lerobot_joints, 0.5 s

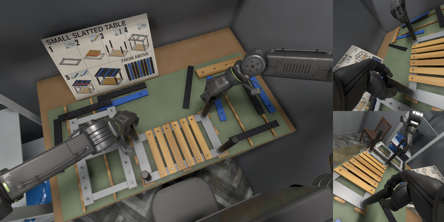R joints 96 60 -115 110 115 -44 -51, 444 -181 201, -1 -2 -100, 10 99 -2, 26, tips 12 20 104, 20 59 106, 5 59 105, -9 34 54, -19 34 48. L joints 101 57 -123 126 58 -37 40, 440 138 200, -2 2 -100, -71 70 3, 26, tips 12 -20 104, 20 -59 105, 5 -59 105, -9 -34 54, -18 -33 49. Torso joints 852. Base. Camera 211 103 847, 35 -15 -92, -35 -94 2
{"right_j1.pos": 95.9, "right_j2.pos": 60.3, "right_j3.pos": -114.5, "right_j4.pos": 109.7, "right_j5.pos": 115.2, "right_j6.pos": -43.9, "right_j7.pos": -50.9, "right_grip.pos": 33, "right_thumb_x.pos": 12.5, "right_thumb_y.pos": 19.8, "right_thumb_z.pos": 104.2, "right_index_x.pos": 20.3, "right_index_y.pos": 58.9, "right_index_z.pos": 105.8, "right_middle_x.pos": 5.3, "right_middle_y.pos": 58.7, "right_middle_z.pos": 105.1, "right_ring_x.pos": -8.6, "right_ring_y.pos": 33.9, "right_ring_z.pos": 54.4, "right_little_x.pos": -18.7, "right_little_y.pos": 33.7, "right_little_z.pos": 47.8, "left_j1.pos": 101.4, "left_j2.pos": 56.6, "left_j3.pos": -122.6, "left_j4.pos": 125.9, "left_j5.pos": 57.6, "left_j6.pos": -37.0, "left_j7.pos": 39.7, "left_grip.pos": 33, "left_thumb_x.pos": 12.2, "left_thumb_y.pos": -19.8, "left_thumb_z.pos": 104.4, "left_index_x.pos": 20.0, "left_index_y.pos": -58.6, "left_index_z.pos": 105.5, "left_middle_x.pos": 5.5, "left_middle_y.pos": -58.8, "left_middle_z.pos": 105.3, "left_ring_x.pos": -8.8, "left_ring_y.pos": -34.4, "left_ring_z.pos": 54.1, "left_little_x.pos": -18.2, "left_little_y.pos": -33.2, "left_little_z.pos": 49.1, "t1.pos": 851.9, "forward.pos": 0.0, "left.pos": 0.0, "turn_left.pos": 0.0}

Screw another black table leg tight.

{"right_j1.pos": 93.9, "right_j2.pos": 40.9, "right_j3.pos": -113.1, "right_j4.pos": 88.3, "right_j5.pos": 129.7, "right_j6.pos": -82.7, "right_j7.pos": -113.4, "right_grip.pos": 33, "right_thumb_x.pos": 12.4, "right_thumb_y.pos": 20.1, "right_thumb_z.pos": 104.2, "right_index_x.pos": 20.2, "right_index_y.pos": 58.3, "right_index_z.pos": 105.8, "right_middle_x.pos": 5.3, "right_middle_y.pos": 58.0, "right_middle_z.pos": 105.1, "right_ring_x.pos": -8.6, "right_ring_y.pos": 34.0, "right_ring_z.pos": 54.7, "right_little_x.pos": -18.1, "right_little_y.pos": 33.6, "right_little_z.pos": 49.3, "left_j1.pos": 98.6, "left_j2.pos": 42.3, "left_j3.pos": -119.6, "left_j4.pos": 131.0, "left_j5.pos": 42.2, "left_j6.pos": -77.8, "left_j7.pos": 111.9, "left_grip.pos": 32, "left_thumb_x.pos": 12.1, "left_thumb_y.pos": -19.5, "left_thumb_z.pos": 104.4, "left_index_x.pos": 20.0, "left_index_y.pos": -58.4, "left_index_z.pos": 105.5, "left_middle_x.pos": 5.5, "left_middle_y.pos": -58.8, "left_middle_z.pos": 105.3, "left_ring_x.pos": -8.8, "left_ring_y.pos": -33.3, "left_ring_z.pos": 55.6, "left_little_x.pos": -18.0, "left_little_y.pos": -33.2, "left_little_z.pos": 50.2, "t1.pos": 851.8, "forward.pos": -0.1, "left.pos": -0.1, "turn_left.pos": 0.0}
